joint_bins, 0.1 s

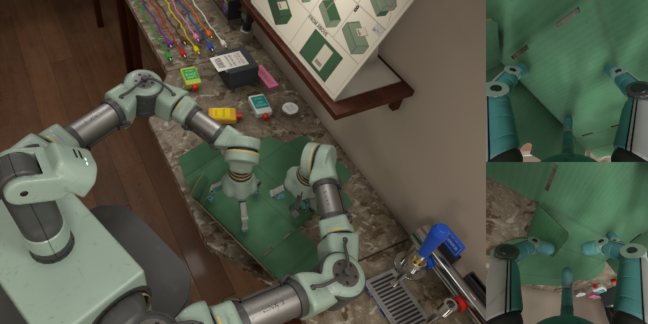R joints 79 23 -77 78 -128 96 114, 604 -75 53, 12 25 -96, 0 97 25, 46, tips 0 -29 134, 27 16 133, -27 16 132. L joints 88 15 -99 93 -122 97 48, 487 19 16, 0 0 -100, 100 -3 0, 127, tips 0 70 146, 62 -36 146, -65 -35 146. Torso joints 314. Base. Camera -51 -444 1075, 48 41 -77, 71 -70 7

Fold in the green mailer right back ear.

126 126 128 125 127 125 129 87 128 127 128 128 128 128 128 128 128 128 128 128 128 128 128 128 201 128 128 128 128 128 128 128 128 128 128 128 128 128
